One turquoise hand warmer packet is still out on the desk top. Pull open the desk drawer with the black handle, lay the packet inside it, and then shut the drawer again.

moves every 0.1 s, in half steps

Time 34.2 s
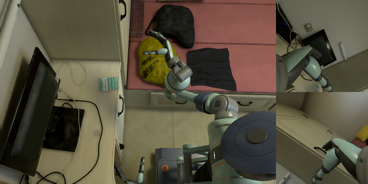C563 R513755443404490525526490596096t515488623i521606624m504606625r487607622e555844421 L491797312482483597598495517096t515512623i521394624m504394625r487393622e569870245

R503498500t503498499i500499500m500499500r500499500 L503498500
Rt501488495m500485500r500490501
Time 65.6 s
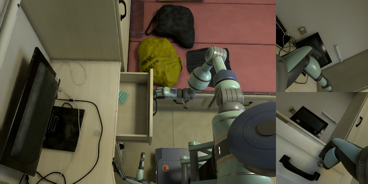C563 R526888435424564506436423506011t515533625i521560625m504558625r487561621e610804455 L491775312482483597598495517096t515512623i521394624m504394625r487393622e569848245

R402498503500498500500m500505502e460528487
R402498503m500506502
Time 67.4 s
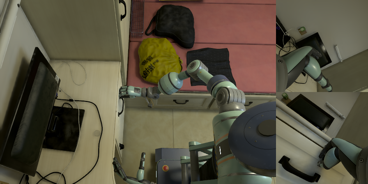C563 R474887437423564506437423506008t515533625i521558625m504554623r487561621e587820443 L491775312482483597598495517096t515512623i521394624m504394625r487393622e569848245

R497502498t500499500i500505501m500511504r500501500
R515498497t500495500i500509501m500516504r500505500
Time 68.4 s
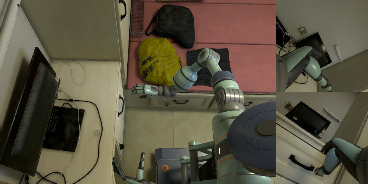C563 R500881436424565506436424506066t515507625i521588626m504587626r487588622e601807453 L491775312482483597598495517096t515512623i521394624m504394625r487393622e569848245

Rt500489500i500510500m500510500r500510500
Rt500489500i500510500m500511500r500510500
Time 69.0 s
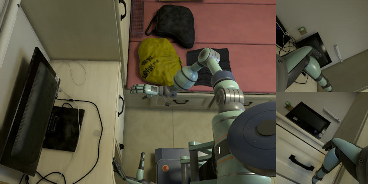C563 R500881436424564506436424506096t515488623i521605624m504606625r487606622e601806454 L491775312482483597598495517096t515512623i521394624m504394625r487393622e569848245

hold
hold
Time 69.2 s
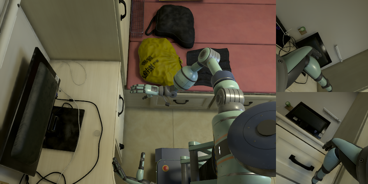C563 R500881436424564506436424506096t515488623i521606624m504606625r487607622e601806454 L491775312482483597598495517096t515512623i521394624m504394625r487393622e569848245

hold
hold
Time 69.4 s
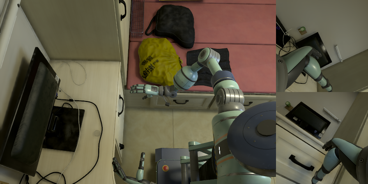C563 R500881436424564506436424506096t515488623i521606624m504606625r487607622e601806454 L491775312482483597598495517096t515512623i521394624m504394625r487393622e569848245

hold
hold
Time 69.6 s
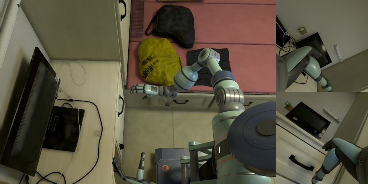C563 R500881436424564506436424506096t515488623i521606624m504606625r487607622e601806454 L491775312482483597598495517096t515512623i521394624m504394625r487393622e569848245

done
